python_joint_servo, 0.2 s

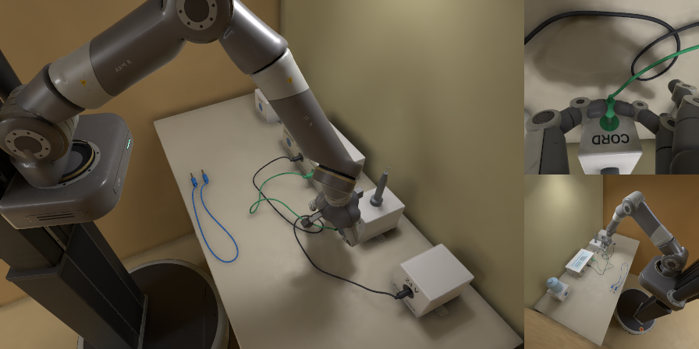R joints -4 56 -17 94 -119 -35 31, 682 -50 48, 19 15 -97, -32 95 8, 7, tips 0 -18 157, 30 94 177, 0 12 160, -30 94 176. Torso joints 891. Base. Camera 441 -551 816, 5 69 -72, 99 -11 -3
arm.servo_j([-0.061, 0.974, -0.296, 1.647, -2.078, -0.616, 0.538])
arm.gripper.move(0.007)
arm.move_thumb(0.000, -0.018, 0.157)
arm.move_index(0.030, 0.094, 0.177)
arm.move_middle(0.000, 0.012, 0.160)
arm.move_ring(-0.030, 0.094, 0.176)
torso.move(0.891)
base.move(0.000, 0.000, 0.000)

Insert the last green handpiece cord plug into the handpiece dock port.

arm.servo_j([-0.068, 0.981, -0.300, 1.631, -2.079, -0.624, 0.552])
arm.gripper.move(0.000)
arm.move_thumb(0.000, -0.008, 0.152)
arm.move_middle(0.000, -0.003, 0.151)
